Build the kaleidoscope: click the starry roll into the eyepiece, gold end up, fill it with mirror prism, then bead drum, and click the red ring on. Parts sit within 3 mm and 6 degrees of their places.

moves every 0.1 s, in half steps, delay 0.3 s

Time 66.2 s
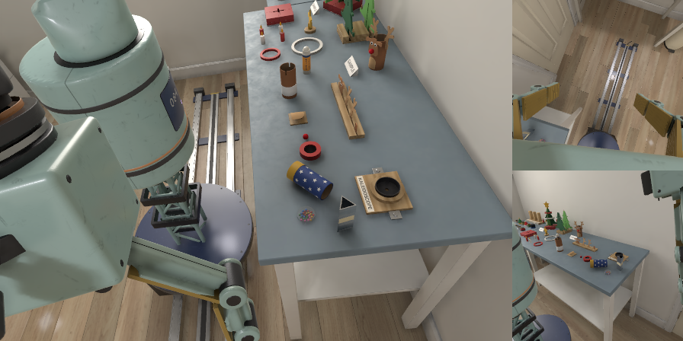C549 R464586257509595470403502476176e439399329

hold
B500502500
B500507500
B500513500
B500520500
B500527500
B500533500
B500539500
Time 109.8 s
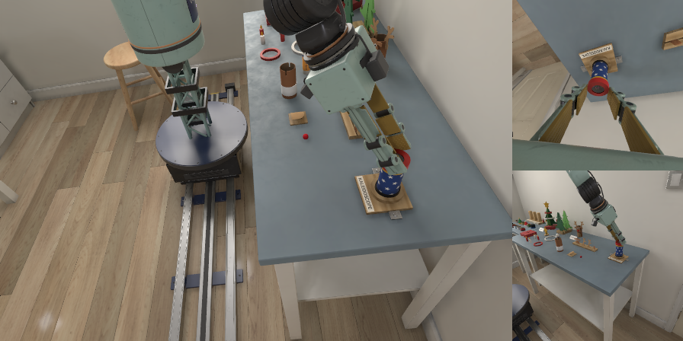C549 R554625356550584478539501592053e473463438

hold
R503476499
R505446498
R503444499501500503500
R500478500
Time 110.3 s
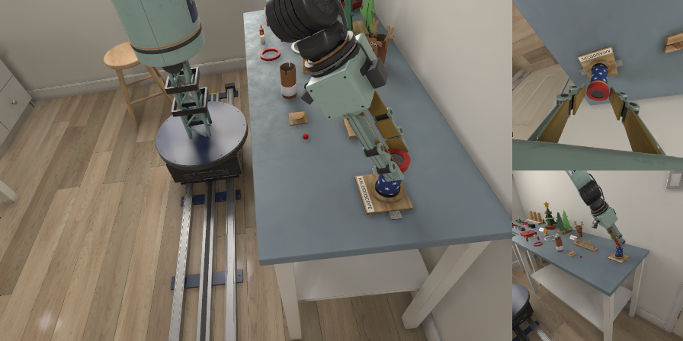C549 R553629356549585479539500592063e474466438

hold
hold
R500498500500500500473
hold
hold
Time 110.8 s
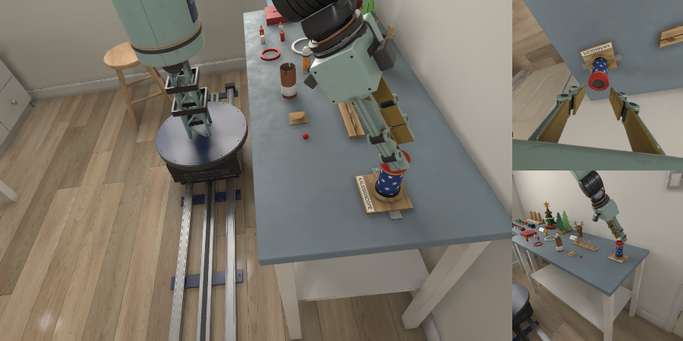C549 R554621356548585479539500592063e473460440

hold
hold
hold
hold
R500504500
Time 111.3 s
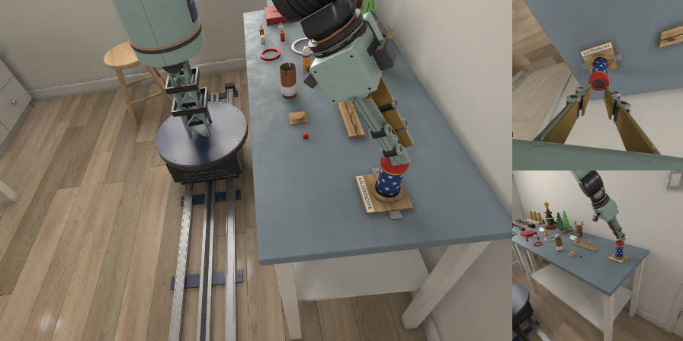C549 R554621356548585479539500592036e473460440

R500508500499500497500
R500514500
R500520500
R500522500
R500530500
R502536501
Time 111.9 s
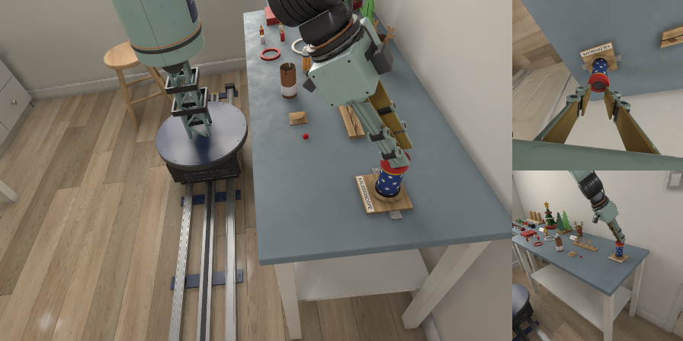C549 R554622356549585479539500592036e473461440

R502540501
R502542501
hold
R502532501
R502516501
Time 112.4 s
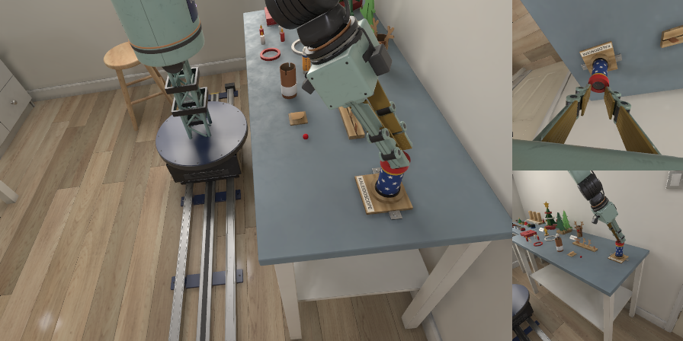C549 R554623356550584479539500592037e473462439

R502504501
R503496499
R503492499
hold
hold
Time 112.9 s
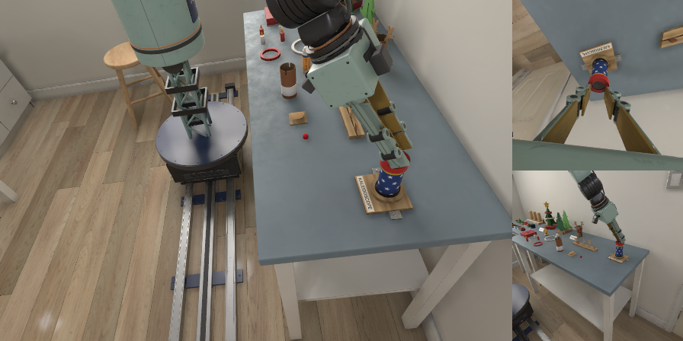C549 R554623356549584479539500592036e473461439

hold
R500500500500500500528
hold
hold
hold
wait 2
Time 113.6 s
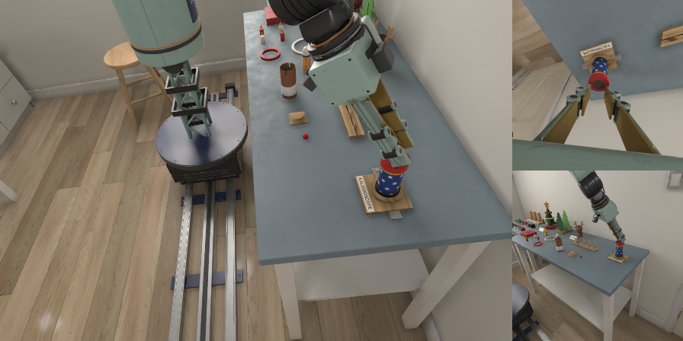C549 R554622356549585479539500592036e473461440

R497504501
R496518503
R495526502
R497518501
hold
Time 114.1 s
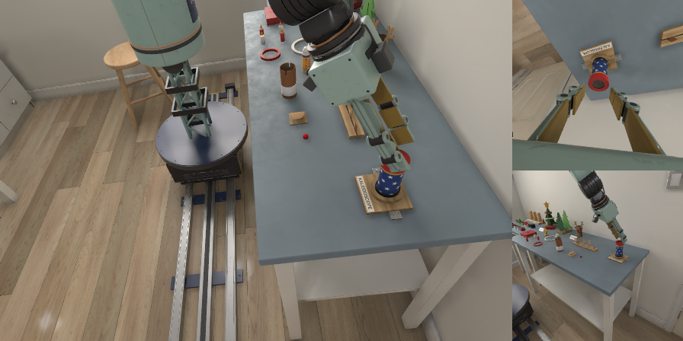C549 R554622356549585479539500592064e473461440

hold
R500502500
hold
R500500500500500500460
R500500500500500500460
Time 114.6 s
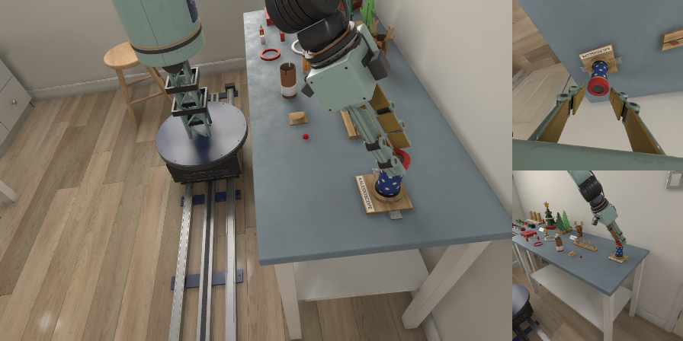C549 R553625356549585479539500592064e473463439

R500500500500500500460
hold
R500500500500500500490
R500500500500500500490
R500500500500500500490
R500496500
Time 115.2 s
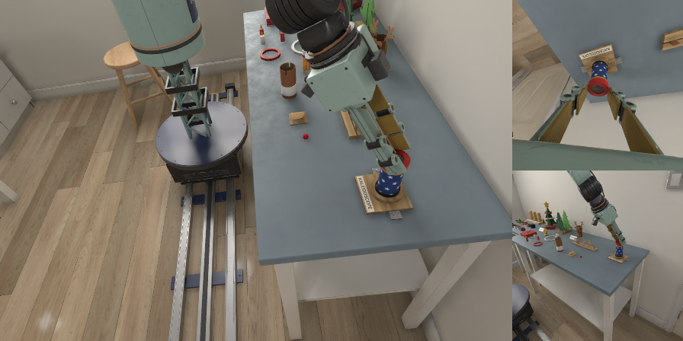C549 R553625356549585479539500592054e473463439

R500488500
R500488500
hold
hold
hold
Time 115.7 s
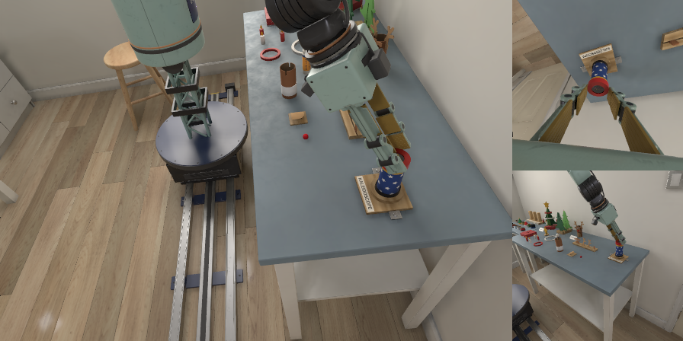C549 R553624356549585479539500592053e473462439

R500506500
R500514500
hold
hold
hold
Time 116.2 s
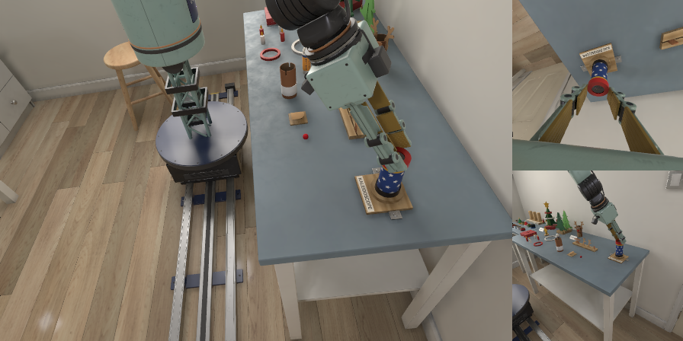C549 R553624356549585479539500592053e473462439

hold
hold
R500502500502500501523
hold
hold
hold
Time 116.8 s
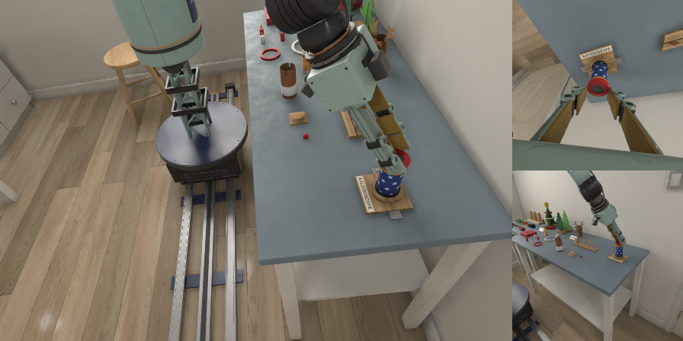C549 R553625356549585479539500592053e473463439

hold
hold
R500496500
R499484502
R494466503
R475446512
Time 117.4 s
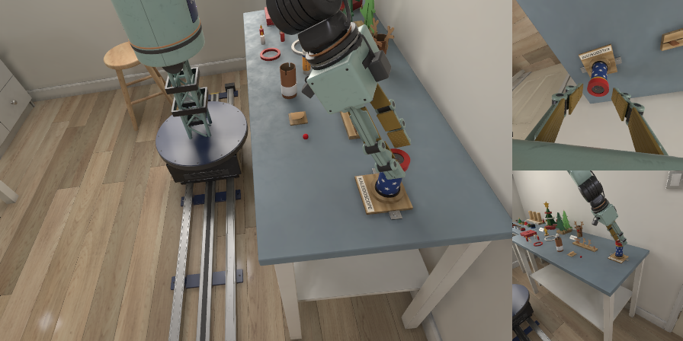C549 R553625356549585480539500592076e473463439

R456432517
R439430524
R436438526
R446452523502498501500
R466468516
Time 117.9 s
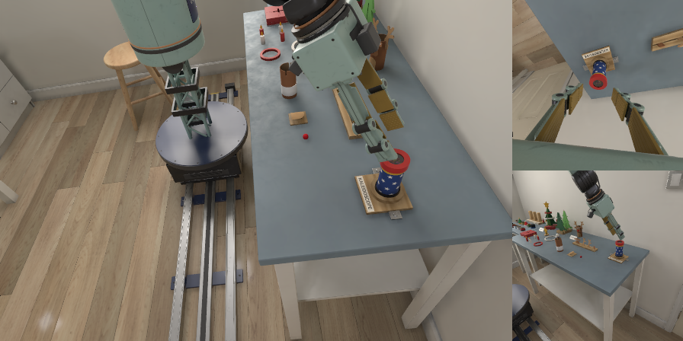C549 R547613359549584479539500592076e469453442

R485488508
hold
hold
hold
hold
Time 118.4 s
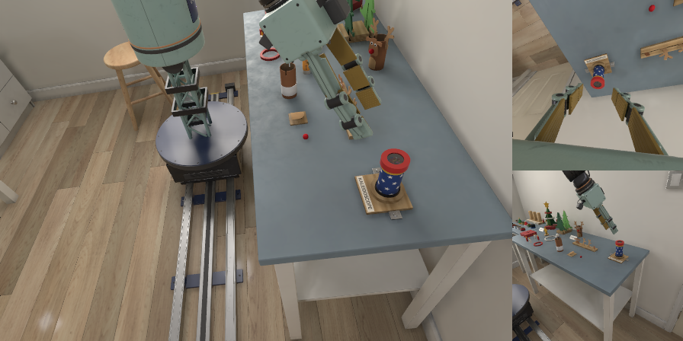C549 R537603363549585479539500592076e460440447

hold
hold
hold
hold
hold
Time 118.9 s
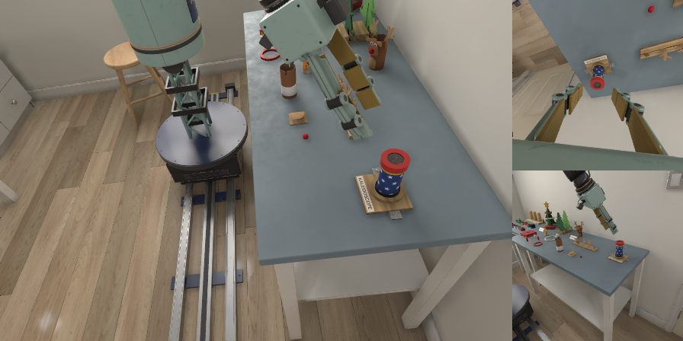C549 R537603363549585480539500592076e460440447

hold
hold
hold
hold
hold
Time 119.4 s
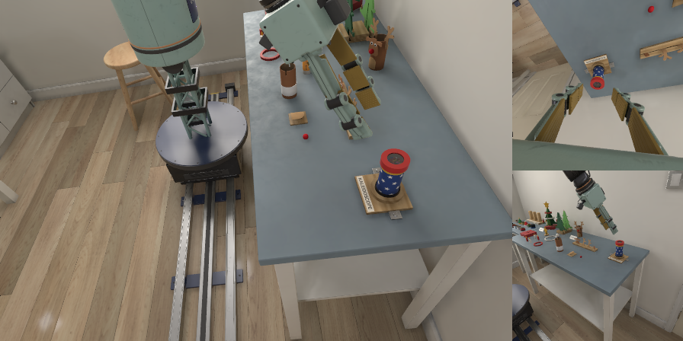C549 R537603363549585480539500592076e460440447

done
